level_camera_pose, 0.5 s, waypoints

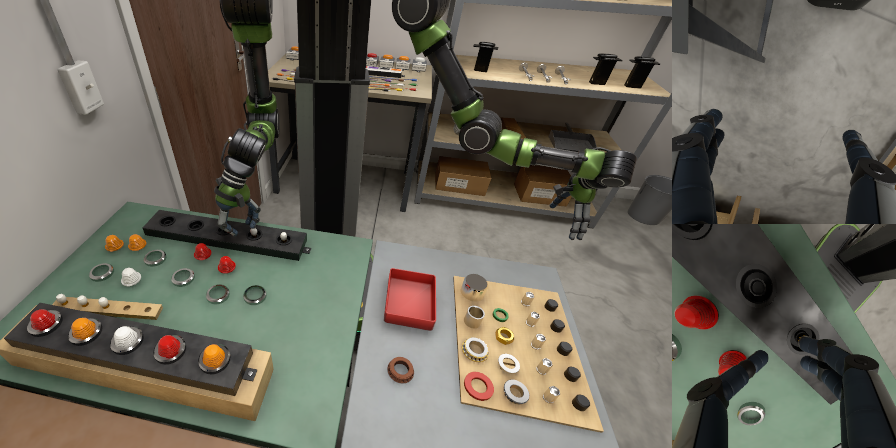R -243 680 783, 7 100 6, 73 -9 67, 34, tips 0 -26 146, 12 25 147, -12 25 147. L 726 703 877, 0 100 0, -1 0 100, 126, tips 0 75 145, 12 -74 147, -12 -74 147. Camera 761, 2 65 76, 100 -3 0
R439670446507600506573491567034t500500500i500500500m500500500 L681676469500600500499500600126t500500500i500500500m500500500

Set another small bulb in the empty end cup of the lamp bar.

R398669413503600502584496554035
